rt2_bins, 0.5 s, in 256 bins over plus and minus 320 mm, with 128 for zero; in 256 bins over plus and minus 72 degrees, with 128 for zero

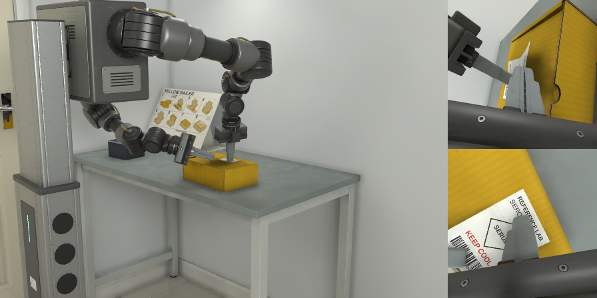R 563 -22 93, 14 21 -97, 96 -25 8, 0. L 480 -13 103, 71 -64 -29, -38 -1 -93, 0. Base. Camera -665 -1458 525, 63 75 -21, 77 -64 0

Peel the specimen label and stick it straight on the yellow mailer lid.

0 114 128 132 128 128 128 255 115 151 141 129 128 127 153 128 128 128
